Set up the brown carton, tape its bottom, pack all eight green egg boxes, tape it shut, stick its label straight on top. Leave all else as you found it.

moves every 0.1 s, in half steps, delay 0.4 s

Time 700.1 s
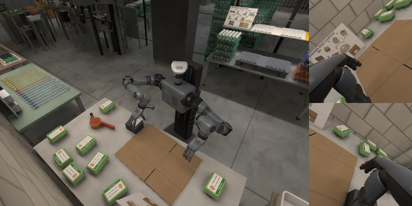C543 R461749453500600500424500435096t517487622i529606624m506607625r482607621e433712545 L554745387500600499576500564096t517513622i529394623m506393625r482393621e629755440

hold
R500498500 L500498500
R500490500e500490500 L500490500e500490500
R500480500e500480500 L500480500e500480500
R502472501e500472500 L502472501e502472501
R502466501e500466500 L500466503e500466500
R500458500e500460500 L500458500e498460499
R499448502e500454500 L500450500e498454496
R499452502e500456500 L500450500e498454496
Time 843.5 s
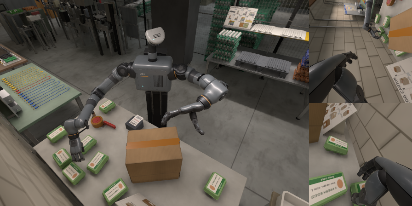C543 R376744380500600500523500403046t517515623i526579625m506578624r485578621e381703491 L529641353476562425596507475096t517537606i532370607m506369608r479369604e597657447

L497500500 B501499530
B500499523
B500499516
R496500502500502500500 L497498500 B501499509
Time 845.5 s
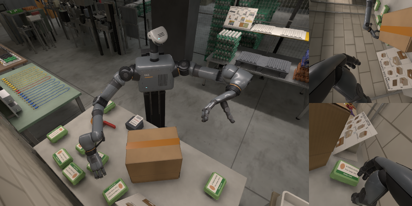C543 R412744357500600500544500410046t517515623i526579625m506578624r485578621e392703466 L567641365493562422600507497096t517515621i529391622m506388622r482389619e613657472

hold
hold
hold
hold
hold
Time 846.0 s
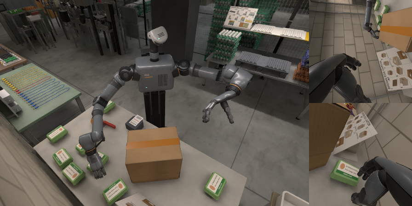C543 R412744357500600500544500410046t517515623i526579625m506578624r485578621e392703466 L567641365493562422600507497096t517513622i529394623m506393624r482393621e613657472

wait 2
R499492502499502494500t500507500i499494500m500495500r500495500 L498492509506496505500t500487502i499510502m500506500r501506500
R499482504498504489500t500512500i499489499m500489500r501489500 L497484523513494510500t500482502i498516501m500512500r501512500
R501478508498504486500t500512500i499488499m500489500r501488500 L497484553516492512500t500483501i499515501m500512500r501512500
R503476512496504485500t500510500i499488500m500489500r501488500 L496490582519488514500t500487500i499511500m500512500r501512500
R506472519496506482500t500509500i499490500m500489500r501489500 L496498598519488514500t500494500i499510500m500512500r501512500
R507468523497508478500t500502500i500498500m500499500r500496500 L497506600519490514500t499494500i500505500m500512500r501512500e535484587
R508470529495508476500t501506498i500497499m500498499r500496500 L499516597520492513500i500504500m500505500r500505500e531480599
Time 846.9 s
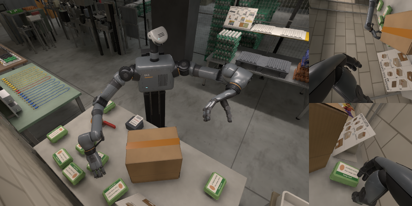C543 R412743357504600499543498410036t517521623i526573625m506573624r485574621e391703467 L566640367493565425599511500085t517503624i528403625m506399624r483399621e613656472

R510474533495506476500t500500501i500498500m500498500r500498500 L498522592519492512500i500502500m500505500r500504500e523474603
R513476535495506476500t500502500 L498524579516492512500t500495500i500503500m500501500e512468597
R517476538497506478500t500501501i500497501m500496501 L499524564514494511500t500499500m500502500
R517476543497506478500t500506498i500497499m500499499 L500524550514496508500t501496500i500503500m500501500r500501500
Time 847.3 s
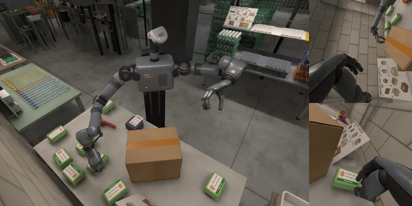C543 R413737361518598497538490408013t517532623i525561624m506561624r486560621e389705472 L565640387492574434597521511059t517491624i527417625m506414624r484414621e620654488

R519476544497506478500t501515495i499492497m500496498 L501526538512496507500t500501500i500500499
R519478544498508476500t500501500i500498500m500499500 L505534539516494509500i500499500
R521476546497508478500t501504499i500497500m500497500 L511546541520490513500t500502500
R521476549495506476500t501503499i500497499 L517558530524488515500e505558524
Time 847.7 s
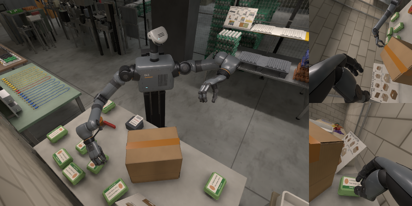C543 R417731368534594492531481407009t517533623i525559625m506559625r486558621e388708481 L565645404489581442594527520051t517486624i527419625m506418624r484418621e623648509

R521478549495506476500t500496502i500503501m500501501 L519566514525488517500e501536521
R519480547497506478500m500502501 L520570493527486518500e502516511
R519480544497506478500t499495502 L522570474527486518500e500502500
R517480538499506479500i500501500 L524566468525486517500e500494493
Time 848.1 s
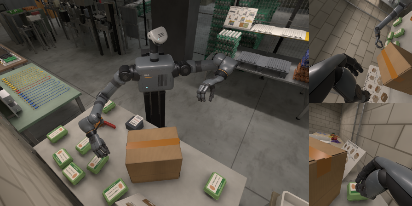C543 R421725378549586487521474406000t517540622i524555624m506557624r486558621e389713493 L566653413485586451591532528051t517487624i527419625m506419624r484418621e624657515

R515482534497504480500 L523560473524486518500e500492493
R513486530498504483500 L517548490521488516500
R509486522497504488500 L511530506514492511500
R505492514 L504516508506496505500
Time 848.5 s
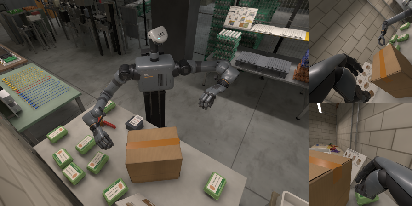C543 R426720389562576482511468406004t517537624i524558625m506557625r486558621e393716506 L570668414477591466582537544052t517487624i527419625m506419624r484418621e624662518

R501498506500500497500 L500504503502498501500
hold
hold
hold
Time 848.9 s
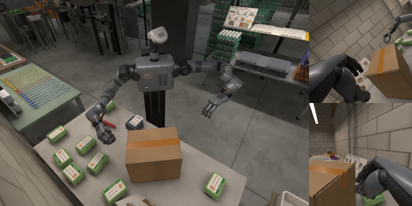C543 R428716395570568478504466406005t517536624i524558625m506557625r486558621e397719513 L573678411469592478574538556052t517487624i527419625m506419624r484418621e624663518

hold
L502500501
hold
hold
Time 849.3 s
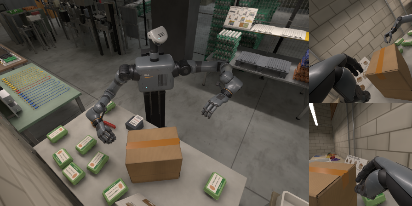C543 R429716395571567478503465406005t517536624i524558625m506557625r486558621e397719514 L573679412468592479573538557052t517487624i527419625m506419624r484418621e624663518

R502504494 L501498498501500508500
R503508490 L501500498502502517500
R502508487 L499512492502502527500
R502510487 L495528486502502534500
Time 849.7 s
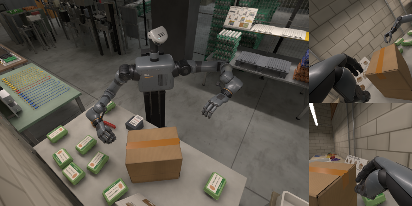C543 R429716395571567478503465406005t517536624i524558625m506557625r486558621e397719514 L574679412469592478573538557052t517487624i527419625m506419624r484418621e624663518

R502516487 L489546482502504537500e492564484
R505522486 L481562478502504537500
R506528485 L476578472503502535500
R505532484 L473590469503502535500
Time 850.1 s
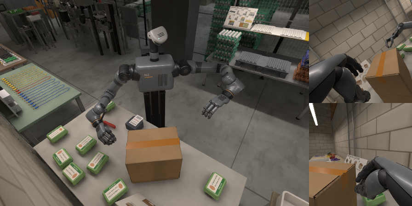C543 R429717394571567478503465406005t517536624i524558625m506557625r486558621e397720512 L573679411458588480569546557052t517487624i527419625m506419624r484418621e624668517

R506534482 L470596470503502535500e462588471
R508538483 L467600470502502534500e454584468
R509536484 L465598471501502531500e447582465
R511536486 L462600471503502532500e439578461
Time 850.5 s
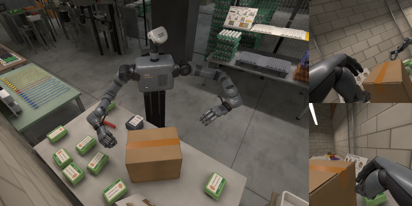C543 R430722390571567478503465406005t517536624i524558625m506557625r486558621e398721510 L569691406435574482555562556052t517487624i527419625m506419624r484418621e621684513

R510536487 L462598471503502532500e434570458
R512536487 L459598471503502532500e428560453
R515532486 L458592473503502532500e425550446
R518532489 L458584476503502532500
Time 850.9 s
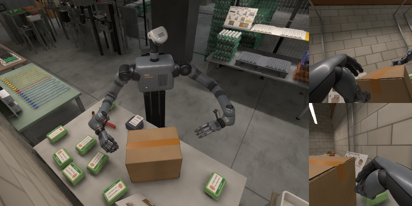C543 R432729387571567478503465406005t517536624i524558625m506557625r486558621e400722508 L561712399418555485539573556052t517487624i527419625m506419624r484418621e611703506

R520530493 L460570480503502532500e419532441
R525528494 L460556483501502531500e422520441
R526528495 L460544487501502531500
R526526495 L462530491503502530500
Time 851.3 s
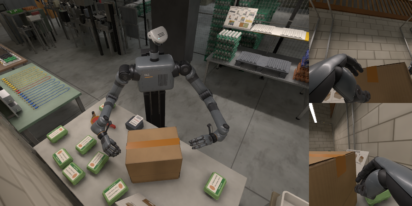C543 R435737384571567478503465406005t517536624i524558625m506557625r486558621e403724505 L552731393406532488520580557052t517487624i527419625m506419624r484418621e596717495

R524516498 L468514496503502520500
R524504501 L476504499
R525498504 L477500500
R522498504 L480500500
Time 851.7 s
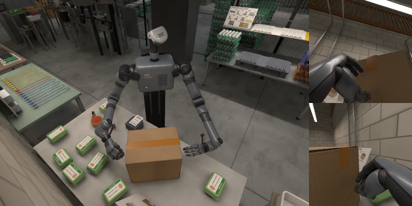C543 R440744382571567478503465406005t517536624i524558625m506557625r486558621e406726504 L544743389401508490501582557052t517487624i527419625m506419624r484418621e580721481

R512500501 L488500499
hold
hold
hold
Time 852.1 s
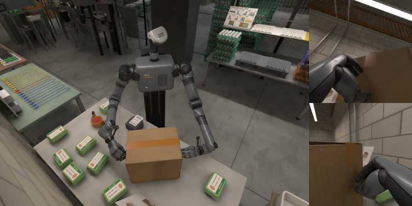C543 R445746382571567478503465406005t517536624i524558625m506557625r486558621e408727504 L537745388400499491494581558052t517487624i527419625m506419624r484418621e574721477

R506502502
R508500503 Lt499501500
R508492503i500502501 L494492498504500501500
R507480500 L494480498510500500500
R507464500 L494464501518498503500e506526555
R508452503 L496454502525498504500e510526563
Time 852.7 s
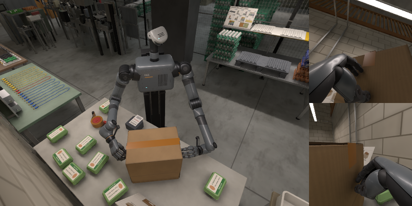C543 R446745382571567477503465406004t517536624i524557624m506557625r486558621e408728505 L536745388400500491495581558052t517487623i527419625m506419624r484418621e574721477

R506456505 L496456502530498503500t501497500
R506468505 L495466504535498504500
R508476503i500502501 L496476505536498505500t501496501
R509482502i500502501 L498480503538500506500
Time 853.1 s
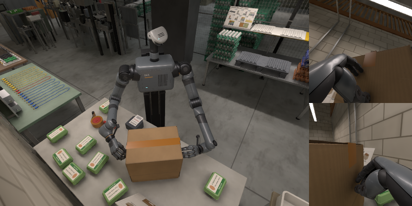C543 R446742382571567477503465406004t517536624i524557624m506557625r486558621e408727504 L536741388400501491495576564054t516490623i527419625m506419624r484418621e576724484

R508486503 L498484503539500505500t502496501
R506490505i500502500 L496490505538498503500t502497500i500501500
R508496506500496500500 L496496505538498503500t501495500i500503500m500501500e545480527
R508502506i500501500 L498500506538498503500t501491499i500505500m500503500
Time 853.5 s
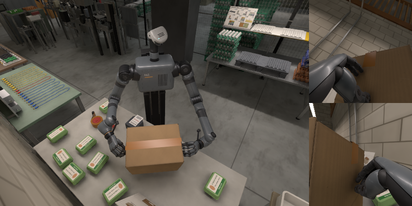C543 R446734383571567477503465406004t517536624i524557625m506557625r486558621e407727504 L536734388400501491493558581054t516490623i527419625m506419624r484418621e581726495

R508508506 L498504506538498503500t501489499i500506500
R507512508 L497510508539498505500i500503500
R508516509 L498514509539498505500t501497500i500499500
R510522507i500501500 L497520510538498503500t501501500m500499500e546458499
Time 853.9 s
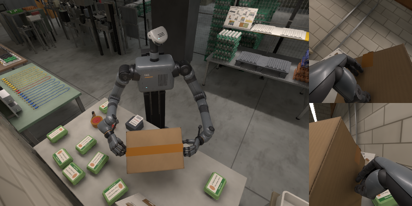C543 R447732383571567478503465406005t517536624i525558625m506557625r486558621e406726504 L537732389400501491492533594053t516489624i527420625m506419624r484418621e590723502

R510526507 L497524510538498503500t500504500i500497500e543456493
R510530507 L498528509538498503500e540456487
R508536509 L498534509538498503500t500504500i500497500m500499500e533458483
R507540508501496498500i500503501 L497536510538500503500t500504501e529458479
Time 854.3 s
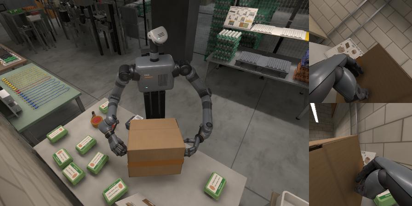C543 R447735385571567478504465406004t517536624i524558625m506557625r486558621e407726506 L537734391400500490490504599041t517480623i526424625m506421625r484418621e599717504

R507544508 L499540512538500503500i500498500e524460475
R507548508 L500546510538498503500e519464472
R508552509 L500550510538498503500t500503500i500498500
R508546509 L500546510538500503500
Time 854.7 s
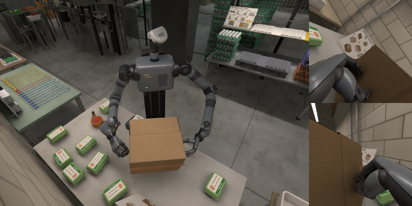C543 R448742386571567478504465406004t517536624i524557624m506557625r486558621e408727508 L538741392401500489489476597045t517482623i526422625m506420625r484418621e608708502

R508516509500498500500 L500518510538500503500
R508484509 L500482510539498505500t501501500i500499500m500499500
R507470508 L500466510540498503500t501502500
R507470510 L500468510539500502500
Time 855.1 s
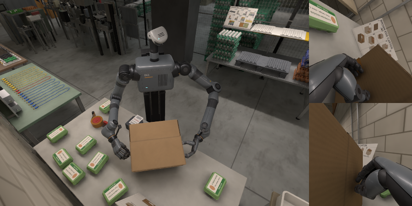C543 R449752388571567480505466406005t517536624i524558624m506557625r486558621e409728509 L538751395401500489490450586049t517486624i526421625m506420625r484418621e612700497

R506472509500498500500 L500472510538500503500t501502500
R507476508 L500474510538498503500
R508480506498498499500 L500478510538498503500e504442475
R507482508 L500482510539500505500
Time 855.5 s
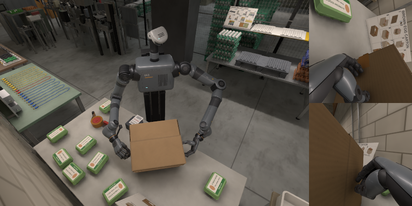C543 R450752389571567480506466406005t517536624i525558625m506557625r486558621e409728510 L539751397401499488492427568050t516486623i527420624m506419625r484418621e616688490

R507488508i500501501 L498486509538500506500
R505492506500498500500 L497490508538500506500
R505496506 L497494508538500506500
R505500506 L497496508538500506500
